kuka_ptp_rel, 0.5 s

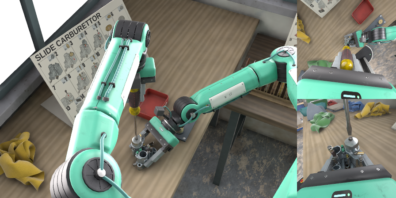R joints 73 52 -91 113 -80 21 -29, 561 -60 20, 26 85 -46, 96 -29 -1, 75. L joints 123 4 -103 73 124 -92 19, 580 -65 286, -1 2 -100, -72 -69 0, 31. Torso joints 504. Base. Camera 139 433 1053, 40 -51 -76, -79 -61 -1

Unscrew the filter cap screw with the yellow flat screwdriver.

R: PTP_REL {A1 0.03, A2 0.01, A3 0.00, A4 0.01, A5 -0.02, A6 0.02, A7 0.05}
R: GRIP(65.4)
L: PTP_REL {A1 -4.73, A2 1.05, A3 7.76, A4 0.86, A5 -7.66, A6 -4.11, A7 -50.96}
L: GRIP(0.0)
